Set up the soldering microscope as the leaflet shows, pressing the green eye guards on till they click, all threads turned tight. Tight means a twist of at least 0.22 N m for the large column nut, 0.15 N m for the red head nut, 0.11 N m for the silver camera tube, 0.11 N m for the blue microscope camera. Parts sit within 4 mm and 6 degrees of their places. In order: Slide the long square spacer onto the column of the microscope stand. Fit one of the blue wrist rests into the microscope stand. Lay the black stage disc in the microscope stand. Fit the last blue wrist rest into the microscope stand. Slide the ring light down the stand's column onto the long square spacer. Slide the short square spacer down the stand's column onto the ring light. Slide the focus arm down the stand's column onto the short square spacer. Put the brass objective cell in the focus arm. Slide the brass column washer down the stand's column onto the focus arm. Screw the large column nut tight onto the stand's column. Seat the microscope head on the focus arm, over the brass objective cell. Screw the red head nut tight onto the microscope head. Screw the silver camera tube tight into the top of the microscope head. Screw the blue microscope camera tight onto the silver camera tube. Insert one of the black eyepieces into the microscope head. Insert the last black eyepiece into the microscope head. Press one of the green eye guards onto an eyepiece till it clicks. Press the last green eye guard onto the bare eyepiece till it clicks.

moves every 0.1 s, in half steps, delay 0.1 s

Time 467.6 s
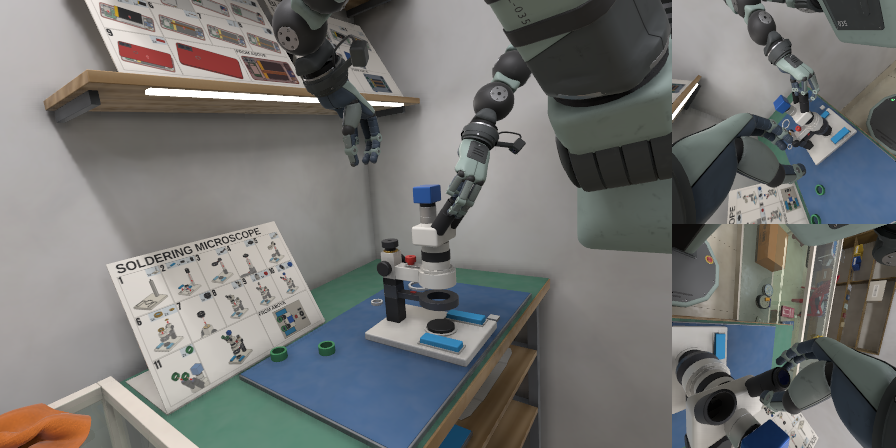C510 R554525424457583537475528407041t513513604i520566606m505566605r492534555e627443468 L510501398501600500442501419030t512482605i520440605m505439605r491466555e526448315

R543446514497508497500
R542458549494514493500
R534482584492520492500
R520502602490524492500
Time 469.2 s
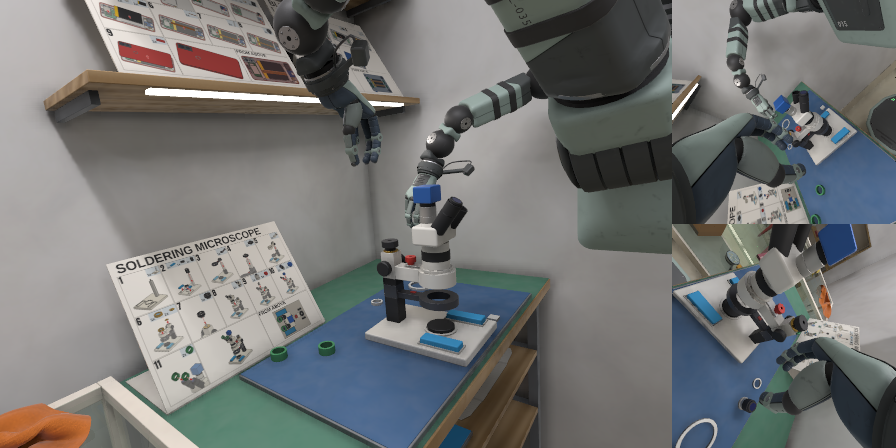C510 R547549489496598522425511435042t512512604i520566606m505567605r492534556e630469490 L511501398501600500442501419030t512482605i520440605m505439605r491466555e526448315

R453572558485528500500
R452574554484530500500
R451576550484530500500
R453578543484530502500
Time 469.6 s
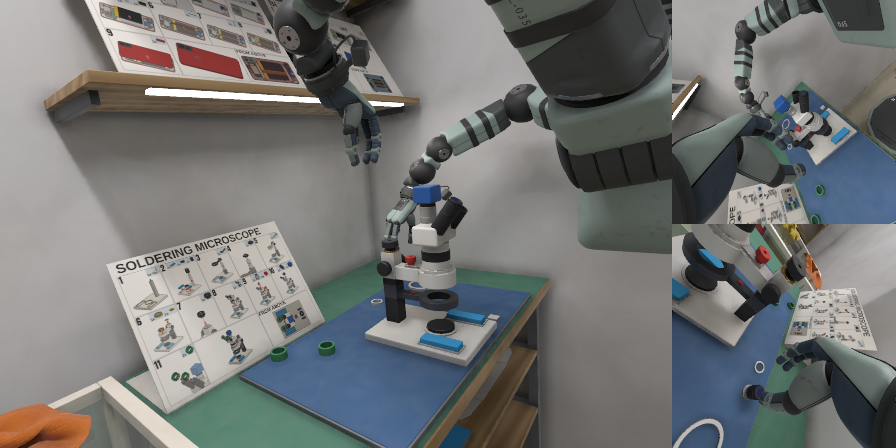C510 R536565501501600509413505452042t512512604i520566606m505567605r492534556e617483492 L511501398501600500442501419030t512482605i520440605m505439605r491466555e526448315

R456578538486528502500
R468570529488522503500
R480556518493516504500
R491530506
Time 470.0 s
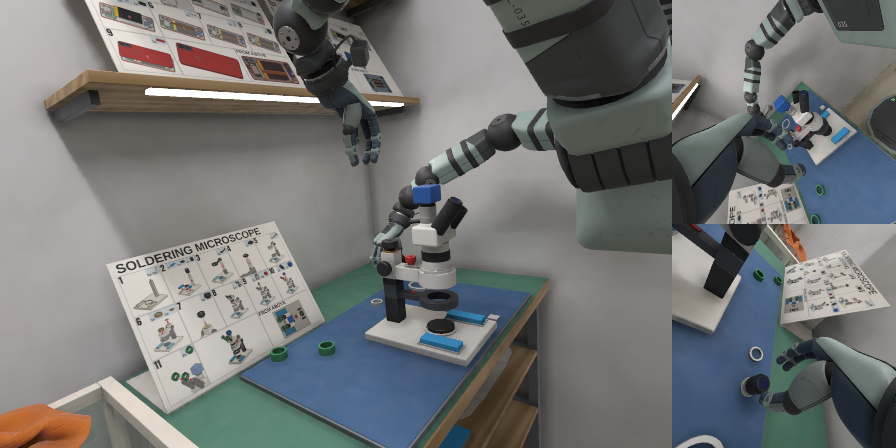C510 R529581507500600500406500467042t512512604i520566606m505567605r492534556e608498490 L510501399501600500442501419030t512482605i520440605m505439605r491466555e526448315

hold
R502498499
R504498499500500500500
hold
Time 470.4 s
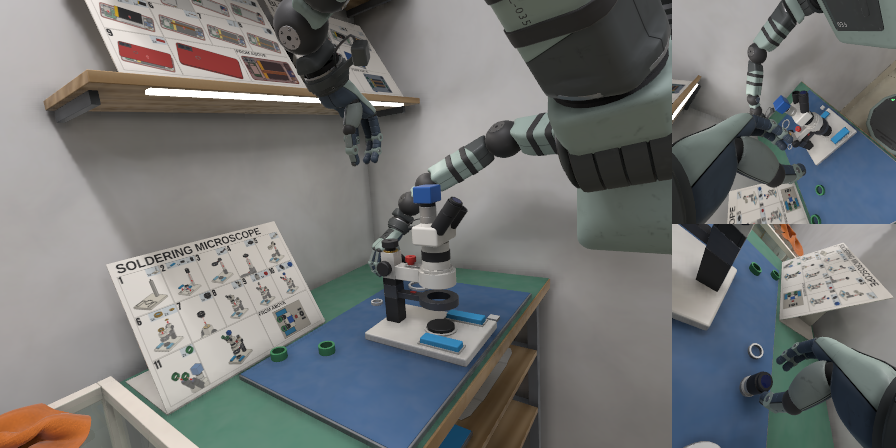C510 R528582507500600499405500468042t512512604i520566606m505567605r492534556e608500490 L511501398501600500442501419030t512482605i520440605m505439605r491466555e526448315

R502498499
hold
hold
hold
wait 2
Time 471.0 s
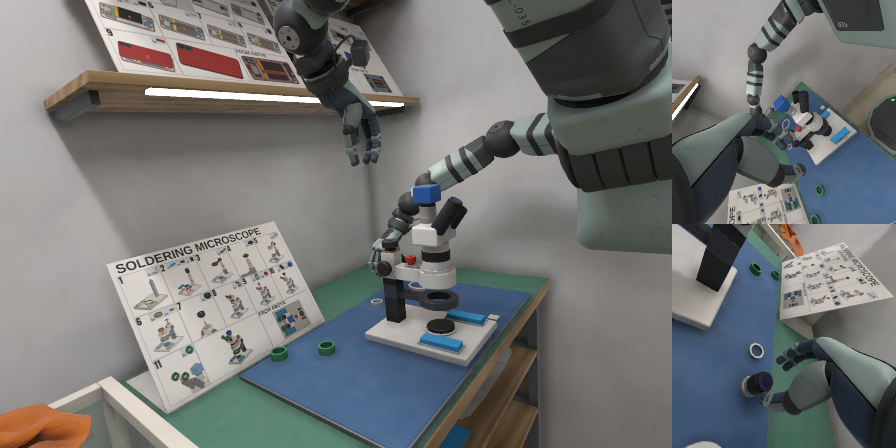C510 R528582507500600500405500468042t512512604i520566606m505567605r492534556e608500490 L511501398501600500442501419030t512482605i520440605m505439605r491466555e526448315

hold
hold
hold
hold
R501498498
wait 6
R501512498
R501526498
R504536499
R504536499
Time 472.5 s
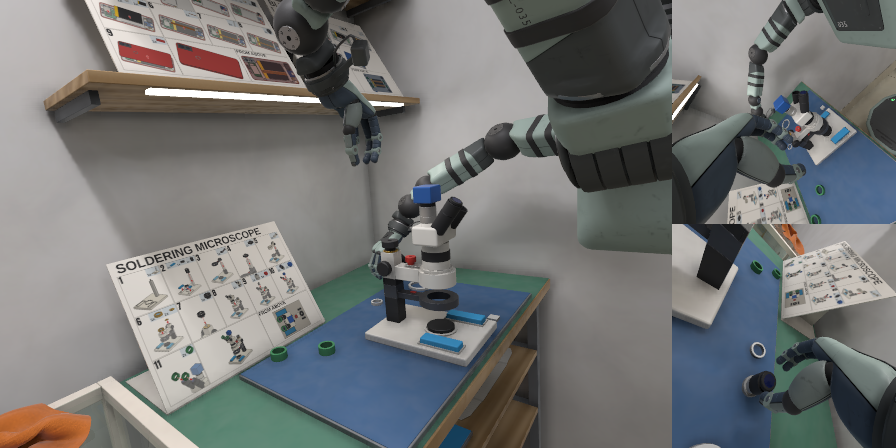C510 R528586507500600499405500468042t512512604i520566606m505567605r492534556e606503489 L511501398501600500442501419030t512482605i520440605m505439605r491466555e526448315

R502530499
R501520498
R503510497
hold
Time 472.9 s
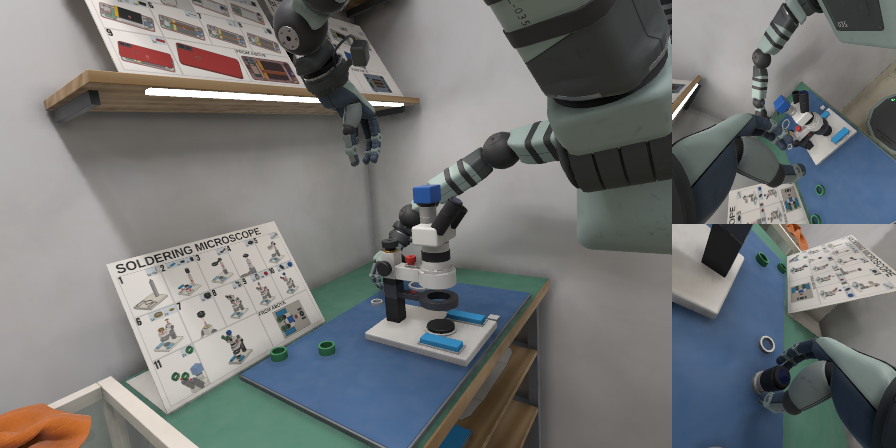C510 R528592507500600499405500468042t512512604i520566606m505567605r492534556e605507488 L511501398501600500442501419030t512482605i520440605m505439605r491466555e526448315

hold
Rt500502500i500498500m500498500
Rt500505500i500494500m500495500
Rt500505500m500495500
Rt500505500i500493500m500495500
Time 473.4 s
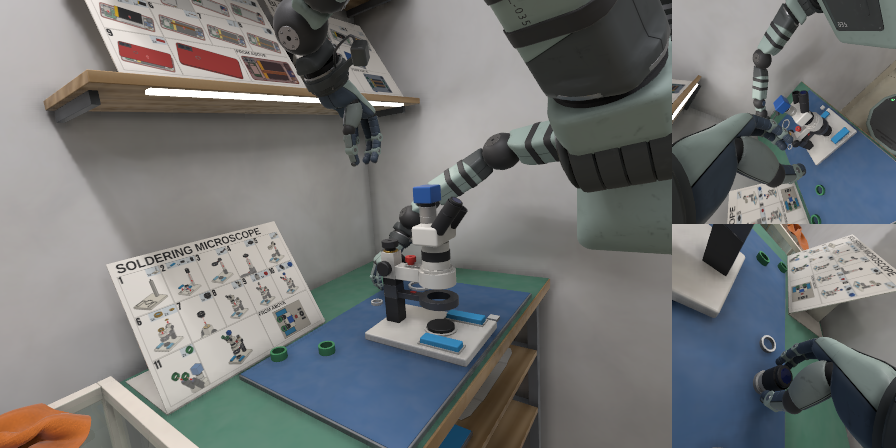C510 R528592507500600500405500468034t513516604i520562606m505563605r492534556e605507488 L511501398501600500442501419030t512482605i520440605m505439605r491466555e526448315

Rt500504500i500493500m500495500
Rt500504500i500493500m500495500
Rt500504500i500493499m500495500
Rt500499500i500498499m500495500
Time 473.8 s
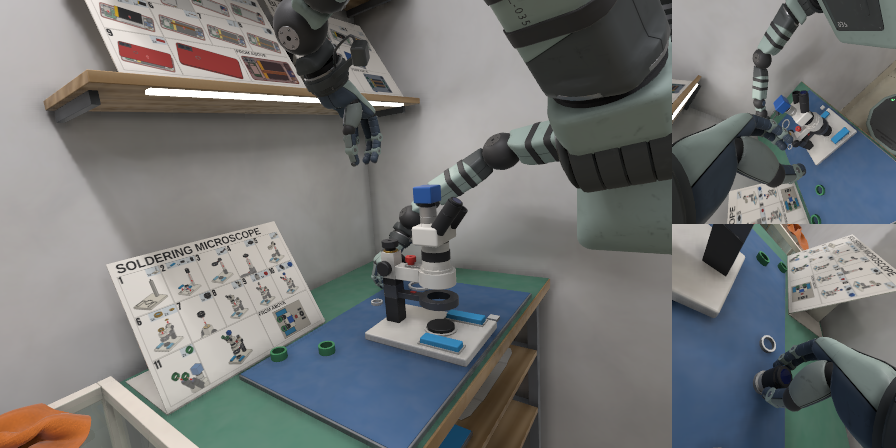C510 R528592507500600500405500468025t512518605i520556606m505557606r492534556e605507488 L511501398501600500442501419030t512482605i520440605m505439605r491466555e526448315

Rm500497500
Rt501508499i499495499m500498499r500500499
Rt501516497i499492499m500496498r500500497
hold
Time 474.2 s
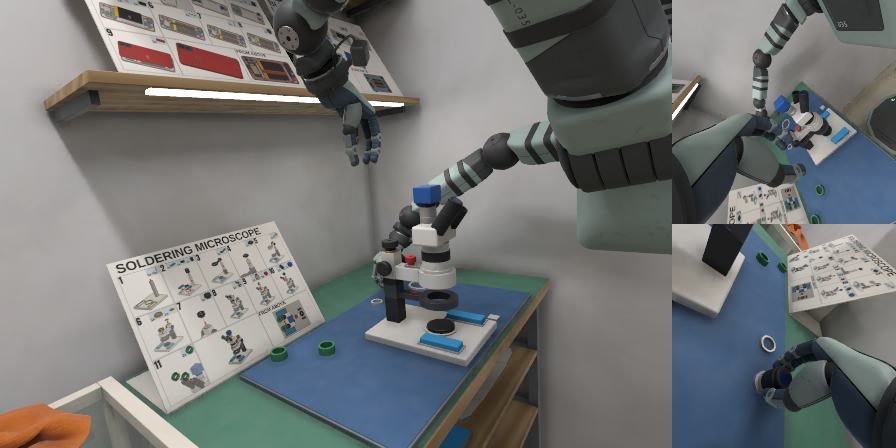C510 R528592507500600500405500468024t512519605i520555606m505556606r492534554e605507488 L511501398501600500442501419030t512482605i520440605m505439605r491466555e526448315

Ri499491498m500494498
R502486499r500500498
R503472497t502513497r500500498
R509450494504496499500i498491497r500500498e515470511
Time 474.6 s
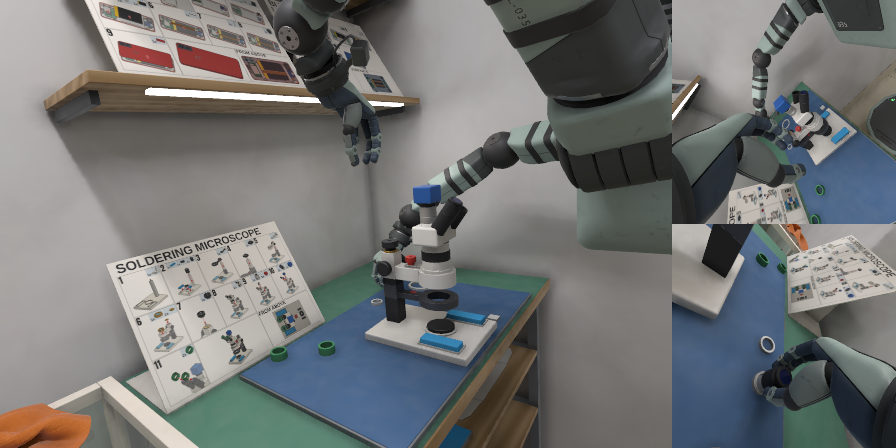C510 R528590507500600500405500468023t512519605i521554606m505556605r492534552e606505489 L511501398501600500442501419030t512482605i520440605m505439605r491466555e526448315

R517436485506490498500e524454512
R528426474510478497500t502515496i498491497m500494497r500500498
R539424461513470495500t502517496i498490497m500493497
R546424453513468495500t502518495r500501498
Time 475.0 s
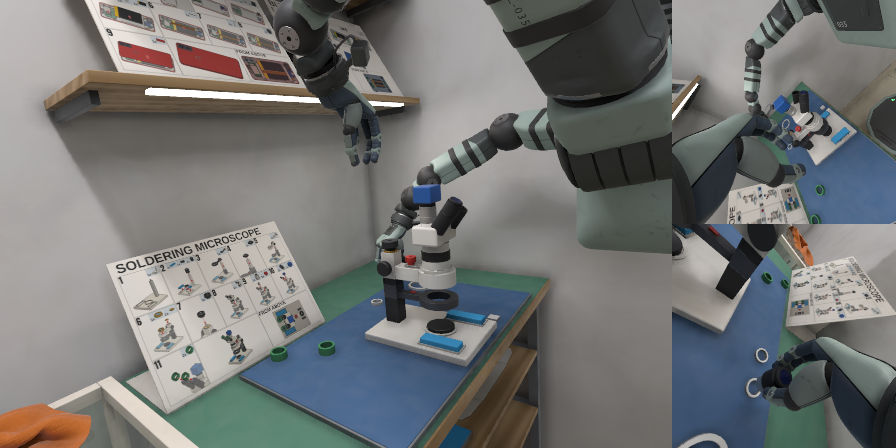C510 R534573501502600508413505452023t512519605i521554606m505555605r492534549e613491492 L511501398501600500442501419030t512482605i520440605m505439605r491466555e526448315

R547426451514466496500t503519495i498489497r500501498
R547430449515466496500
R548430446515466496500r500501499
R547430442516466498500
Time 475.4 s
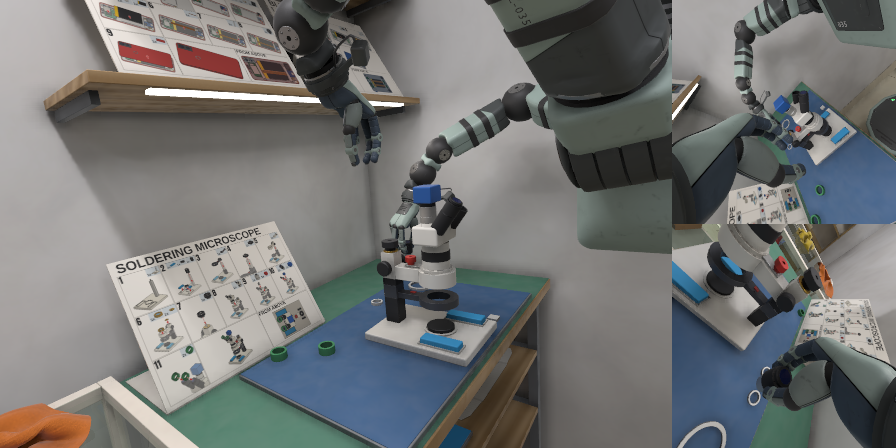C510 R543559492501598519425513435023t512519605i521554606m505555605r492535547e621475490 L511501398501600500442501419030t512482605i520440605m505439605r491466555e526448315

R547432440515466500500e540446486
R546434438515466502500e540452486
R544434437515466502500e538452480
R543434435515468502500
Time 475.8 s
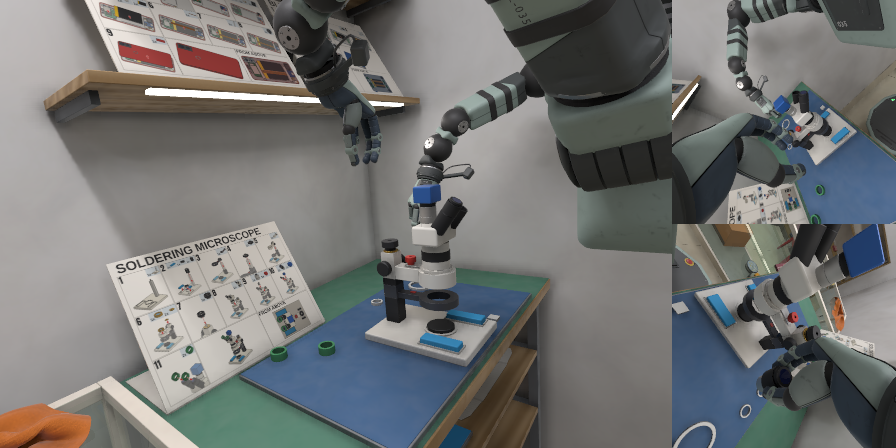C510 R552545479493595530444521420023t513519605i521554606m505555605r492536547e631463487 L511501398501600500442501419030t512482605i520440605m505439605r491466555e526448315

R542436431515468502500
R541438427514466505500
R541440425514466505500
R538442424514466507500
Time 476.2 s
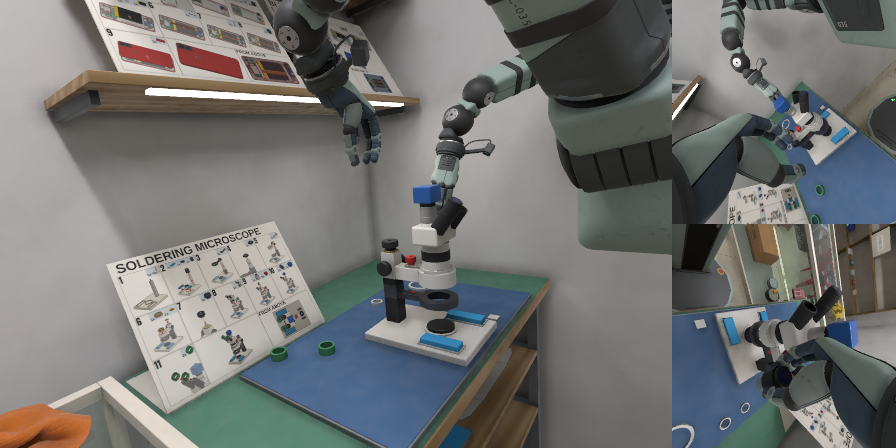C510 R560531464481591537464529411022t513519605i521554606m505555605r492536547e640453480 L511501398501600500442501419030t512482605i520440605m505439605r491466555e526448315

R535444419512466507500
R532450415512468507500e525474475
R527456412513468509500
R519472413511468510500e498482484
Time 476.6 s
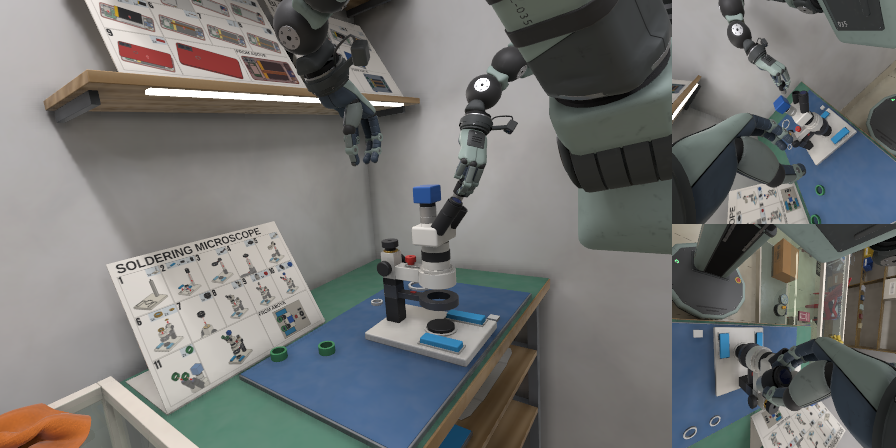C510 R567519444464584540487538408022t513519605i521554606m505555605r492536547e646447474 L511501398501600500442501419030t512482605i520440605m505439605r491466555e526448315

R509488417508470508500e480490493
R497508449506480507500
R489522480501490504500
R491518498501496502500
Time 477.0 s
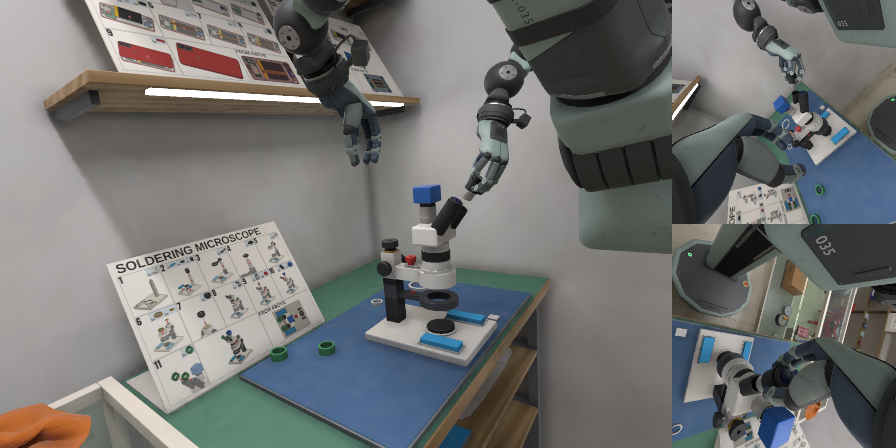C510 R566520434456582538497540409022t513519605i521554606m505555605r492536547e641445473 L511501398501600500442501419030t512482605i520440605m505439605r491466555e526448315

hold
hold
hold
hold
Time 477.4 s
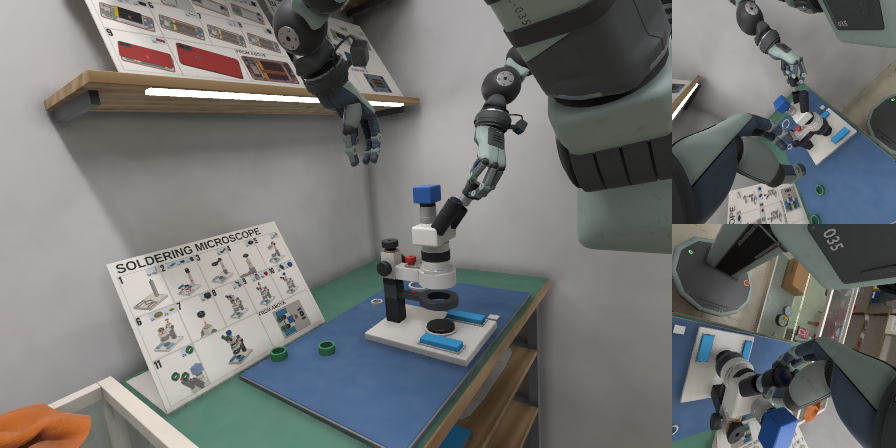C510 R565521434455581538498541409022t513519605i521554606m505555605r492536547e640445473 L511501398501600500442501419030t512482605i520440605m505439605r491466555e526448315

hold
hold
hold
hold
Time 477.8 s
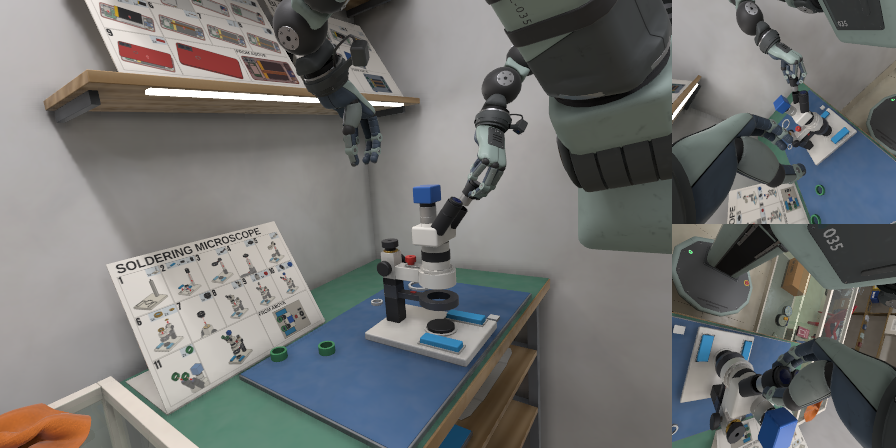C510 R565521434456581538498541409022t513519605i521554606m505555605r492536547e640445473 L511501398501600500442501419030t512482605i520440605m505439605r491466555e526448315

hold
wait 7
R500500500
R498504499499502498500
R498508499501502496500
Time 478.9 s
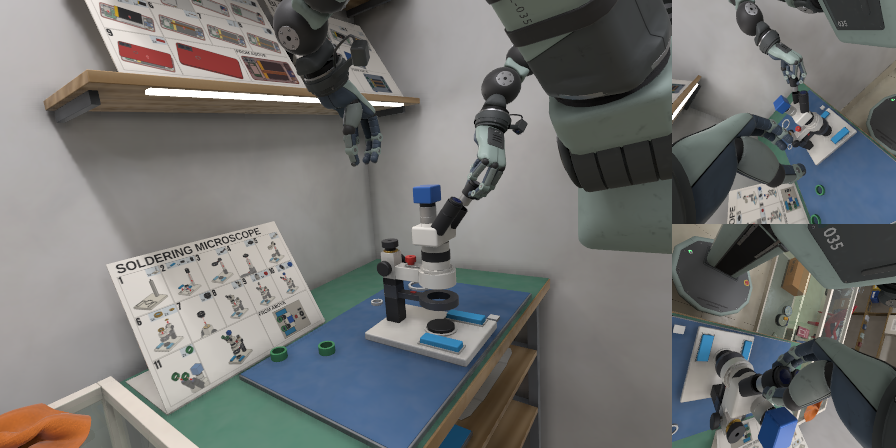C510 R565522434456582538497541409023t513519605i521554606m505555605r492536547e639445473 L511501398501600500442501419030t512482605i520440605m505439605r491466555e526448315

R498508501501502496500
R499506502
R499506502
R499508502
